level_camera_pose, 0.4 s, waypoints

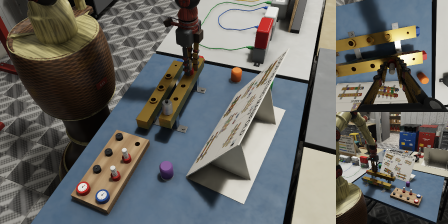R 25 720 887, 0 100 0, 51 0 86, 26. Base. Camera 859, -6 73 68, 100 8 0
R506680472500600500551500586026 B500500500

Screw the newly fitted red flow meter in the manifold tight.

R506680472500600500599500511000
